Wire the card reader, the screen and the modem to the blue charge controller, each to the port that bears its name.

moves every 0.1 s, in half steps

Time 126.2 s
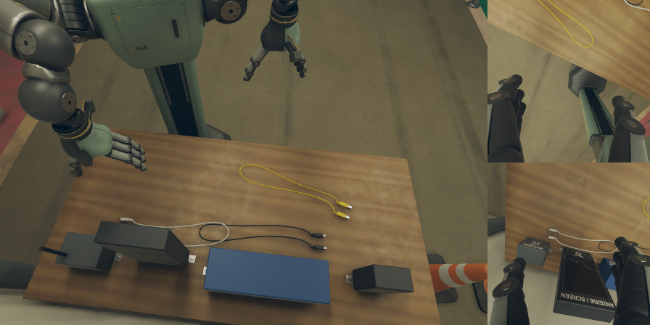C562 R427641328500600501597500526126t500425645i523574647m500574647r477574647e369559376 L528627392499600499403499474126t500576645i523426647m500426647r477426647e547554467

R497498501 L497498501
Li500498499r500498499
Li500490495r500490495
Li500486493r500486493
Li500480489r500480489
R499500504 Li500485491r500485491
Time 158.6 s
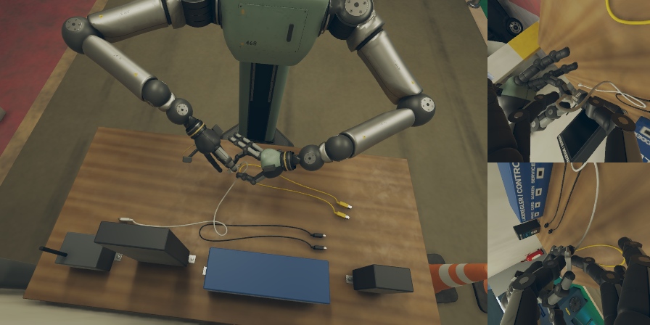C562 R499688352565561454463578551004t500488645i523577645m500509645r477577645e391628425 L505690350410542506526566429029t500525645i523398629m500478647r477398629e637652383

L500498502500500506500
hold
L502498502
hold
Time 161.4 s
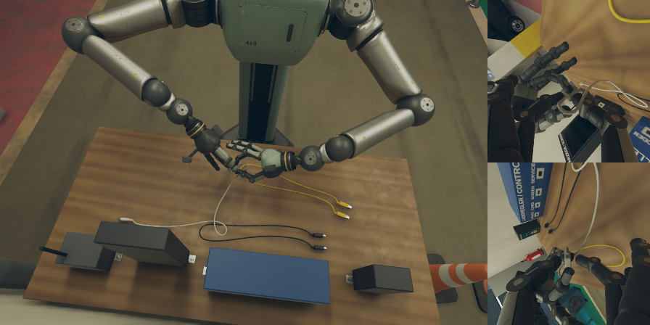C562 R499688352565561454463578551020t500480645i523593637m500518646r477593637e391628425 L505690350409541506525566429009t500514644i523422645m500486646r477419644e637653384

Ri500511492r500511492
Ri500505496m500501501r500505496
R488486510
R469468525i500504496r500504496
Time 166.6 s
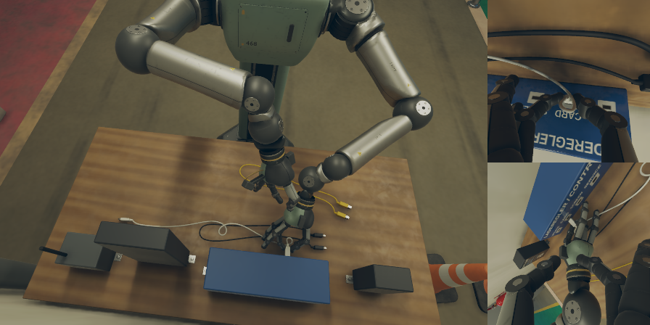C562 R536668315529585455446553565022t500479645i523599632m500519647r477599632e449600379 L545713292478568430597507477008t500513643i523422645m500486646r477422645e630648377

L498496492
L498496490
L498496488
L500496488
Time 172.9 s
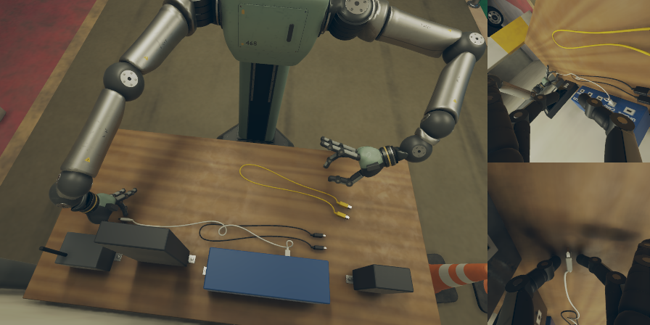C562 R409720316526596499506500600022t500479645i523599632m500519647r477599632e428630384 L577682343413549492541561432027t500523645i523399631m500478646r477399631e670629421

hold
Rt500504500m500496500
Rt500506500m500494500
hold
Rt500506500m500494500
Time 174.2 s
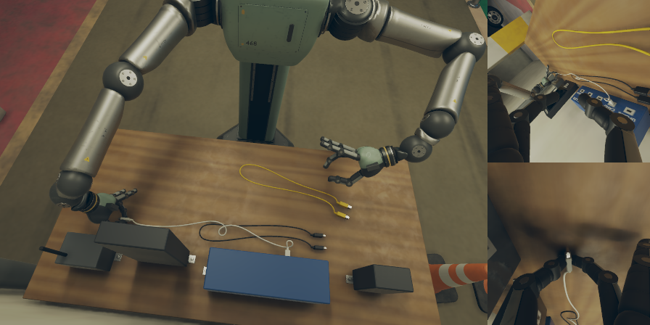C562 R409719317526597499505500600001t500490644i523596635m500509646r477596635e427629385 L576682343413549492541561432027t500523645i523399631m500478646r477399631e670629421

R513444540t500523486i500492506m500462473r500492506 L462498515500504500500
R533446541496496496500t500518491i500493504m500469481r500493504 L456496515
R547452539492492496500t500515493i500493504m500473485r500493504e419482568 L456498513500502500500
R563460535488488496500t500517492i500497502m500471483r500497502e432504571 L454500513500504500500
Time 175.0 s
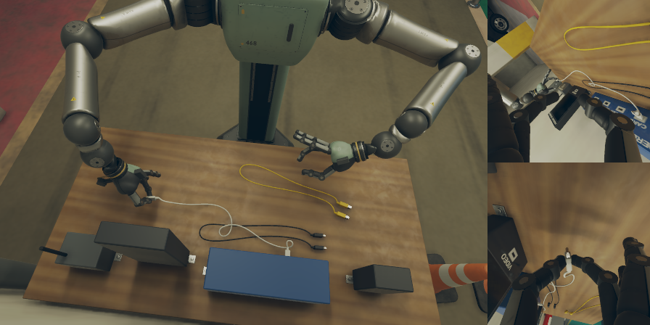C562 R436702331532593483491521597002t500489644i523583643m500509647r477583643e396622414 L555682349413549497537561430027t500523645i523399631m500478646r477399631e666633412

R625482531472478491500t500529482i500499500m500457466r500501499 L434500511500504502500
R621484533472478491500t500531479i500499500m500454460r500502499 L434502507
R623480533472478489500t500533478m500452457r500499500 L434504505
R619480531474480491500i500497501r500499501 L440504501
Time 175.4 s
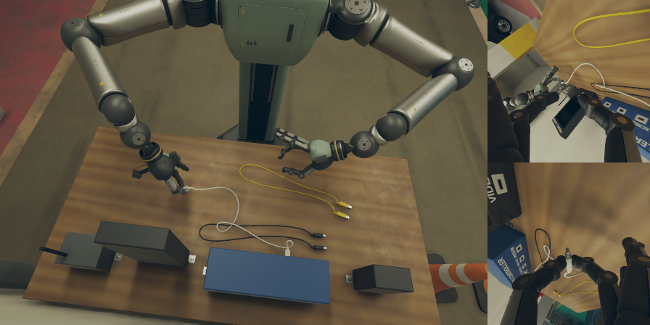C562 R463697337542585469477543588001t500490644i523582643m500509646r477585642e392626421 L540683351413549499535562429027t500523645i523399631m500478646r477399631e660637403

R619482531472480491500r500500499 L452502501
R621482531472478491500t500529482i500496502m500455462r500499500 L468502501
R621482531472478491500t500526485i500496502m500458468r500499500 L484500502
R621480531472480491500t500523487i500496502m500462472r500496502
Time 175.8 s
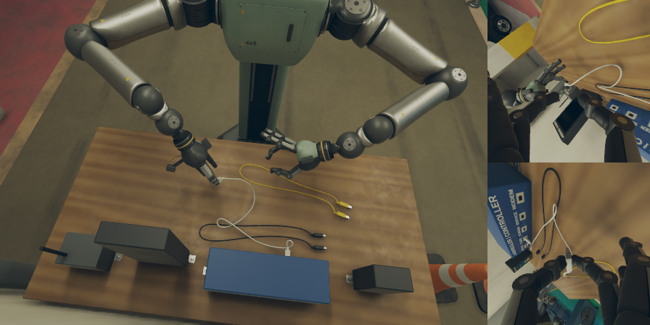C562 R489693343552575459468561572002t500489644i523578645m500509646r477583643e394630419 L532683351413549499535562429027t500523645i523399631m500478646r477399631e656640397

R621480533472480493500t500519490m500467478r500495502
R611482530474480493500t500521489m500464475r500496502
R589486524480484492500t500515493m500472483r500496501e527518465
R560490517486490494500t500516493m500471483r500497501e519514476
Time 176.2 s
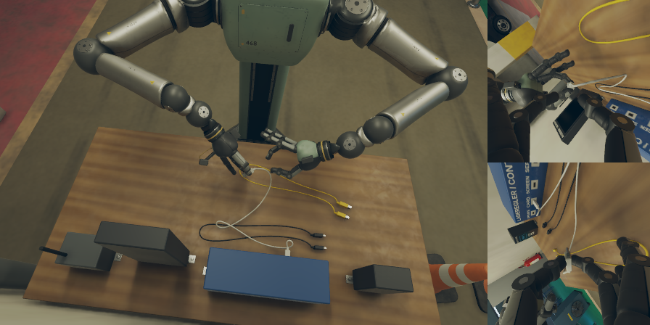C562 R513689349562564455463575555002t500489644i523576646m500509647r477578645e399635412 L532683351413549499535562429027t500523645i523399631m500478646r477399631e656640397

R528494509492494498500i500501499r500498500
Rt500515493m500473484
Rr500501500
hold
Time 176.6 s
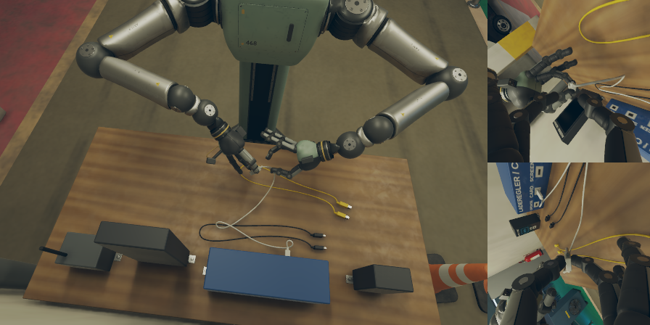C562 R517689350564562454462577551003t500488644i523576645m500509647r477576645e400636410 L532683351413549499535562429027t500523645i523399631m500478646r477399631e656639398

hold
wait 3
R498498500
hold
R500498500
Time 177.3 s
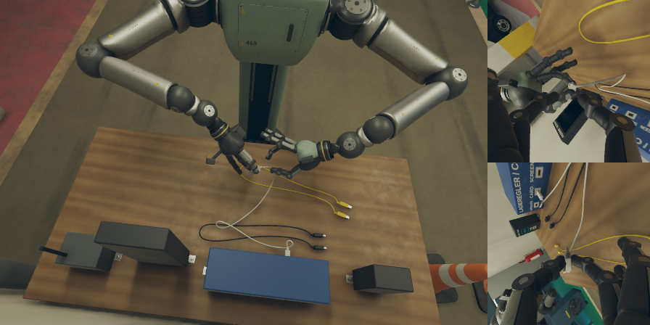C562 R517689350564562454462577551003t500488644i523577645m500509647r477577645e400636410 L532683351413549499535562429027t500523645i523399631m500478646r477399631e656639398

hold
hold
L494504500
L486510498498500498500
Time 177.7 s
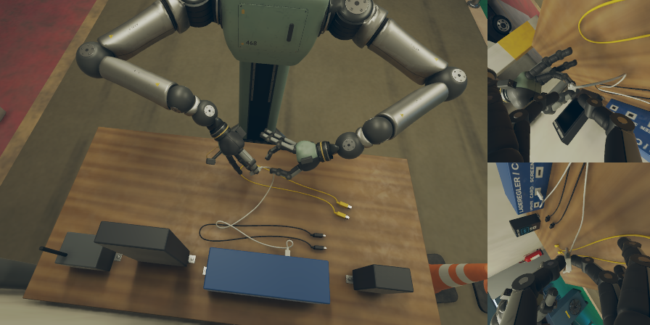C562 R517689350564562454462577551003t500488644i523577645m500509647r477577645e400636410 L531684350413549499535561429027t500523645i523399631m500478646r477399631e656640397

L478514498
L474518497498500498500
L474518497496500498500
L472516499
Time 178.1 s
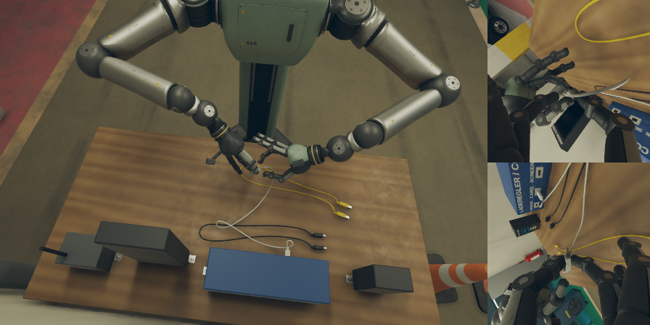C562 R517689350564562454462577551003t500488644i523577645m500509647r477577645e400636410 L526688349414550498536559428027t500523645i523399631m500478646r477399631e652642393

L476512501
L484508500
L492504502500498498500
hold
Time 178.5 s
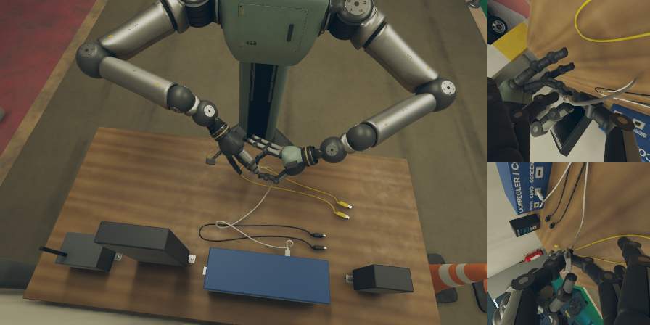C562 R517689350564562454462577551003t500488644i523577645m500509647r477577645e400636410 L523690349414551497537559428027t500523645i523399631m500478646r477399631e649644391

L500498502500500500500
hold
Lt500499500i500498498m500501500r500498498
Lt500495500m500504500
Lm500508500
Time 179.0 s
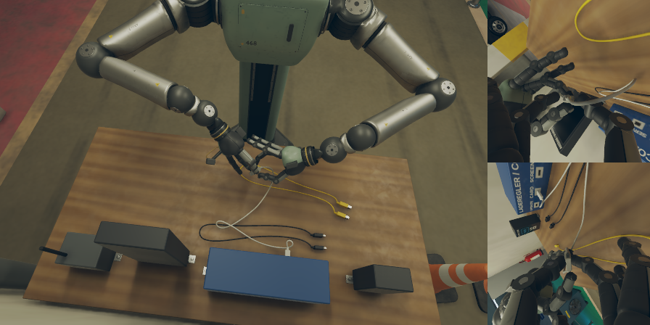C562 R517689350564562454462577551003t500488644i523577645m500509647r477577645e400636410 L523690349414551498537559428023t500521645i523399631m500480646r477400631e649644391

Li500498498m500509500
Lt500495500m500504500
Lm500504500
Lt500496500m500499500
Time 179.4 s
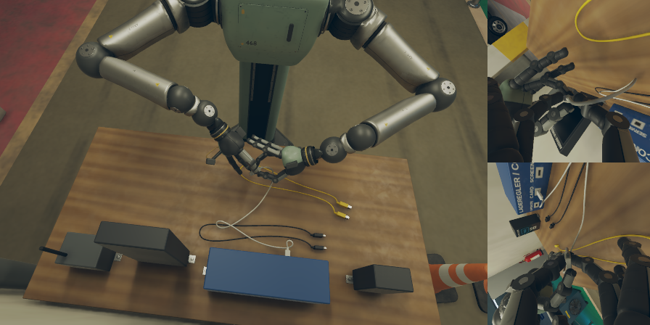C562 R517689350564562454462577551003t500488644i523577645m500509647r477577645e400636410 L523690349414551498537559428014t500517645i523400632m500485647r477400631e649644391

Lt500495498i500498498m500510496r500498498
Lt500483492i500501500m500529485r500501500
Lt500473485i500504503m500542472r500504503
Li500506505m500540473r500506505
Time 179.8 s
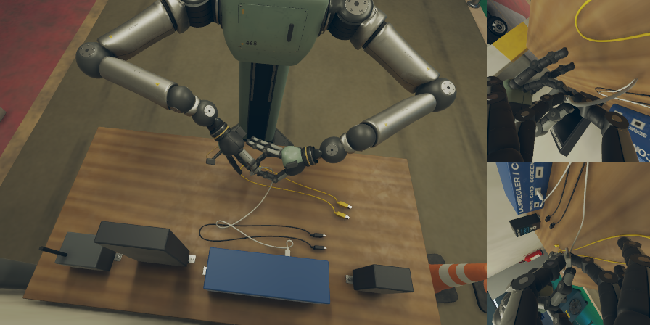C562 R517689350564562454462577551003t500488644i523577645m500508647r477577645e400636410 L523690349414551498537559428009t500515644i523405636m500488646r477405636e649644391

Li500505504m500538475r500505504
Lt500475487i500503502m500537477r500503502
Lt500476487i500503502r500503502
Lm500536477
Lt500477488i500503502m500536478r500503502
hold
L502498504
hold
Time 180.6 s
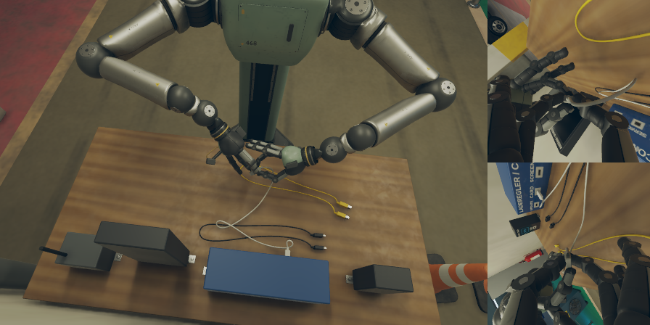C562 R517689350564562454462577551003t500488644i523577645m500508647r477577645e400636410 L523690349414551498537559428009t500515644i523412641m500488646r477412641e649644391

Rt500517492i500501500m500470481
Rt500521489m500465476 L502498502
Rt500524487m500461471
Rt500527484m500458466
Rt500515493m500476486
Rt500499500m500500501
Rm500501500
Rt500499500
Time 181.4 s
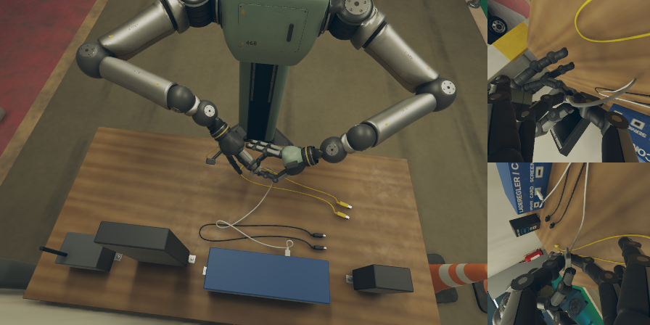C562 R517689350564562454462577551006t500487645i523578645m500510647r477577645e400636410 L523690349414551498537559428009t500515644i523413641m500488646r477413641e649644391

Rm500500499
Rt500499500m500500499
Rt500495500i500502499m500505500r500502499
Rt500491500i500513493m500510500r500513493
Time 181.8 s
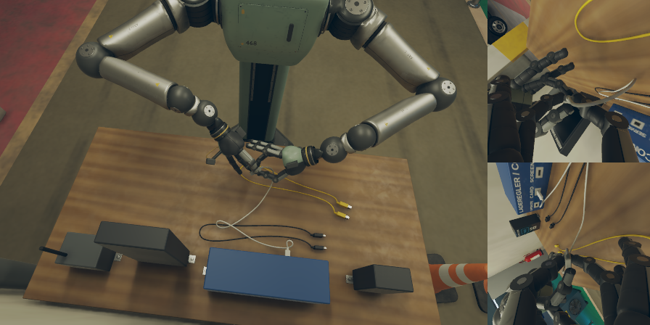C562 R517689350564562454462577551009t500485645i523578645m500511647r477577645e400636410 L523690349414551498537559428009t500515644i523413641m500488646r477413641e649644391

Rt500491500i500516490m500509500r500519489
Rt500495500i500516490m500505500r500519488
Rt500499500i500513491r500513491
Rt500501500i500510493r500508493
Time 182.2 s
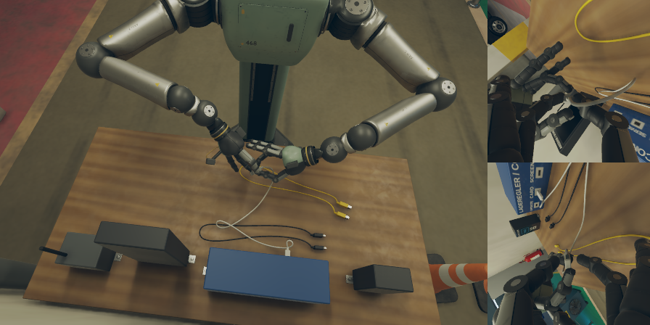C562 R517689350564562454462577551024t500478645i523594636m500519647r477596635e400636410 L523690349414551498537559428009t500515644i523413641m500488646r477413641e650644391

R490488510i500506495r500505496
R472470523i500503497
R453448531498500500500t500501500r500504497 L514498504498498498500
R439428533496500500500i500504496r500502498 L540498507496492496500
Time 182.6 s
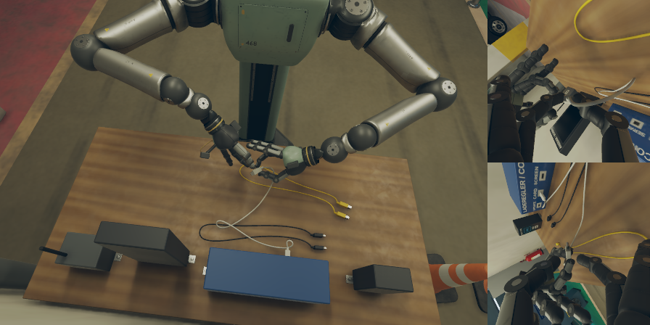C562 R511683354564561453462578551023t500479645i523599632m500519647r477601630e395632417 L524690349414551497538559428009t500515644i523413641m500488646r477413641e650644392

R441414525494500502500i500504496 L570498503494484490500
R454406509492498504500i500504496 L596498486492476484500
R496422484492498504500r500503498 L609500474490470482500e551460563
R555458463492498504500e538478423 L611502472490470482500e547458565
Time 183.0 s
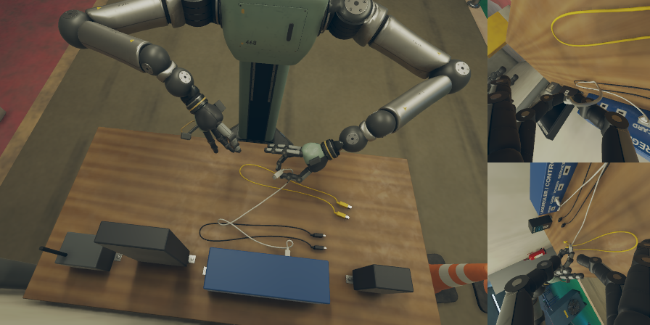C562 R502665356563560450460579546022t500479645i523599633m500519647r477601631e391624425 L543690346422559480555550433009t500515644i523413641m500488646r477413641e661637404

R595486448492498504500r500502498e564488381 L613502472490470480500
R607498448494500502500e578496380 L613502472488468480500
R605500452494500502500i500504496 L609502474488468480500
R603500456492500502500 L608500476490470480500
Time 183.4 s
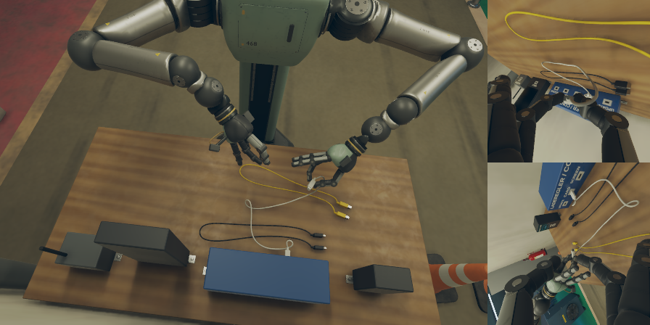C562 R524663343562559448458580542022t500479645i523598633m500519647r477603629e407622400 L569691339439566457576535445009t500515644i523413641m500488646r477413641e669630419

R601502456492500502500 L606500476490470480500
R603502454494500502500 L607500474488468480500
R603500452494500502500i500504496e603496438 L607502472488468480500
R601500452492500502500e601498446 L607502470488468480500
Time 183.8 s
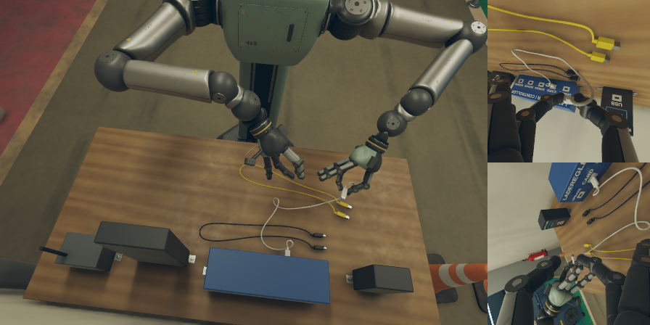C562 R547664333561558446456581538022t500479645i523598633m500519647r477603629e429622384 L594692333461569439591519462009t500515644i523413641m500488646r477413641e673625430

R599500452492500502500e601500452 L595504456490472482500
R599502454494500502500i500506494e605500460 L577508432492478486500
R599502452494500500500e603502470 L548514411494484490500
R599502452494500500500 L522518396
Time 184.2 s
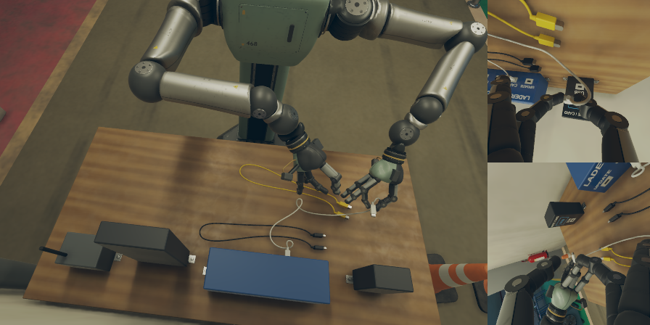C562 R570665322560557444454582534022t500479645i523599633m500519647r477603629e451622375 L612694318479568430597507478009t500515644i523413641m500488646r477413641e672627427

R601498450492500502500i500504496 L502526390
R599500452492500502500 L492540394
R587498460494500500500 L490542414
R565498471494500500500 L491538438e467526443
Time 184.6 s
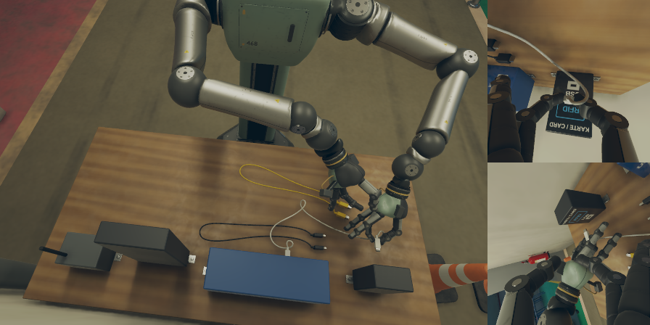C562 R592665311560555442453583530022t500479645i523599633m500519647r477603629e475621373 L612702295480568430597506479009t500515644i523413641m500488646r477413641e665635410

R538496481 L491526464
R512496494i500504496
hold
hold
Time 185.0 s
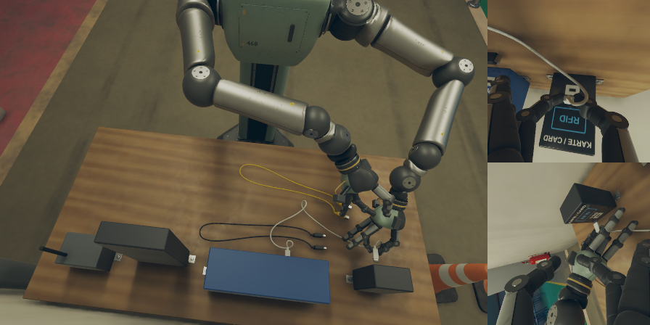C562 R597665308560554441453583529022t500479645i523598633m500519647r477603629e481621374 L611706290480568430598506479009t500515644i523413641m500488646r477413641e662637405

R498498502 L498498502
Ri500504496
hold
hold
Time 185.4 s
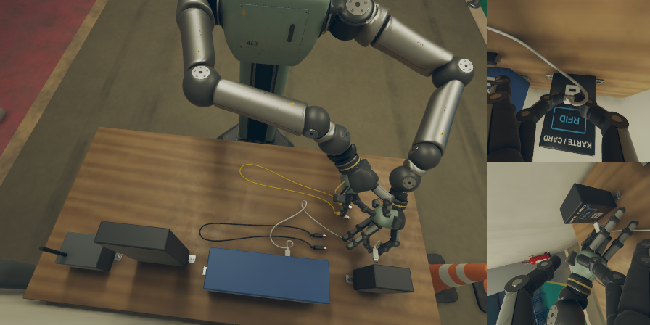C562 R597665308560554441453583529022t500479645i523598633m500519647r477603629e481622374 L611706290480568430598506479009t500515644i523413641m500488646r477413641e662637405

hold
Ri500504496
hold
R496498504 L496496502
hold
Ri500504496
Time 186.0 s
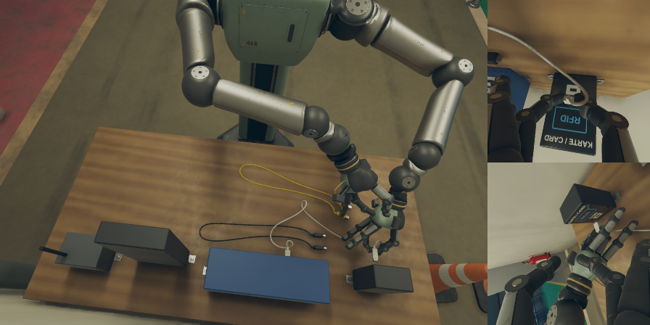C562 R597665308560554441453583529022t500479645i523598634m500519647r477603629e481622373 L611706290480568430598506479009t500515644i523413641m500488646r477413641e662637405

L498496502
R498496502
L498498502t500473485m500540473
L500504500500498500500t500468480m500547463
Ri500504496 L500512498t500467479m500548462
L500518498500496500500m500548461
